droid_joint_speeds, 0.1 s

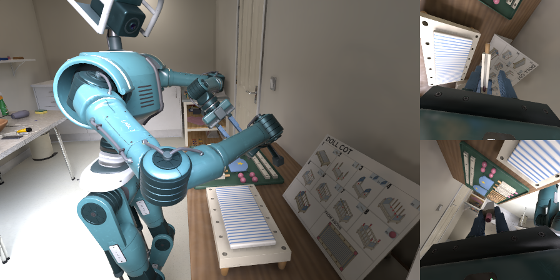R joints 61 43 -66 96 -66 62 76, 460 -49 1046, -10 81 -58, -65 -49 -58, 21. L joints 81 25 -89 129 -138 94 30, 414 19 1067, 64 -13 -76, 75 35 56, 38. Torso joints 478. Base. Camera 360 -794 1352, -4 94 -35, 100 4 0

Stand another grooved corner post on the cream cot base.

[0.22, 0.11, -0.09, -0.09, -0.25, 0.41, -0.36, 1.00, -0.04, 0.45, -0.05, 0.10, 0.24, -0.61, -0.78, 0.69, 0.000, 0.000, 0.000, 0.00]
